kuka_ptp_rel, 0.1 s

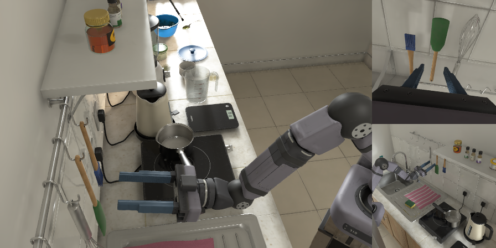R joints 47 34 112 0 -67 0, 514 -483 409, 67 -71 21, 73 68 0, 65. Torso joints 939. Camera 784 -98 1026, -58 -45 -68, -60 80 -1

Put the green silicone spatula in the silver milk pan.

PTP_REL {A1 -0.04, A2 0.97, A3 -2.31, A4 0.04, A5 1.07, A6 -0.01}
GRIP(57.4)
